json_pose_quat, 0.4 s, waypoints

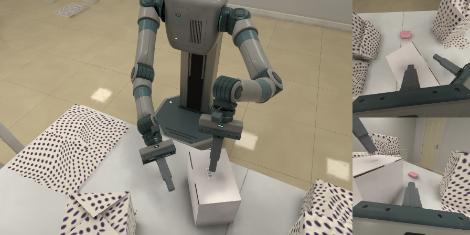R 907 249 99, 68 69 -25, 70 -72 -6, 0. L 841 369 204, 44 7 -89, 13 -99 -1, 0. Camera 1332 447 915, -65 -27 -71, -40 92 1
{"right": {"position": [0.907, 0.249, 0.099], "rotation": [0.254, -0.739, -0.279, -0.558], "gripper": 0.000}, "left": {"position": [0.841, 0.369, 0.204], "rotation": [0.020, -0.971, -0.063, -0.229], "gripper": 0.000}}

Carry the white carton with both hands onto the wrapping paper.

{"right": {"position": [0.892, 0.271, 0.099], "rotation": [0.253, -0.739, -0.279, -0.558]}, "left": {"position": [0.792, 0.461, 0.174], "rotation": [-0.038, -0.959, -0.137, -0.245]}}
